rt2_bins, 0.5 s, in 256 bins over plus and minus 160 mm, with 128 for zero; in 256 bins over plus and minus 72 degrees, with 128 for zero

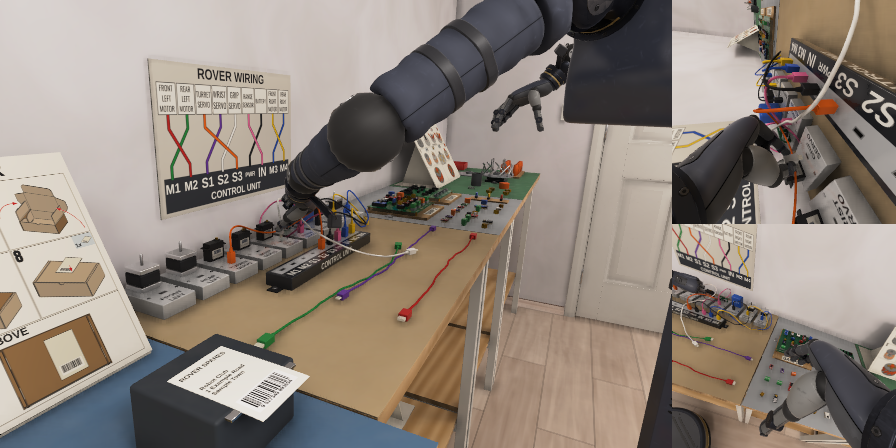R 466 -275 289, -13 31 -94, 92 39 0, 96, tips 15 -12 123, 21 106 124, 4 106 125, -13 107 122, -28 104 102. L 598 367 66, 65 31 -69, -47 88 -4, 2, tips 17 -34 125, 16 -57 126, 7 -45 65, -10 -43 57, -22 -41 52. Base. Camera -299 825 335, 80 -54 -25, -55 -83 2

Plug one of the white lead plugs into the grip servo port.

0 128 128 128 128 128 128 0 128 128 128 128 128 128 128 128 128 128 128 128 128 128 128 127 128 122 128 126 129 255 128 128 128 128 128 128 128 128 128 128 128 128 128 128 128 128 128 128
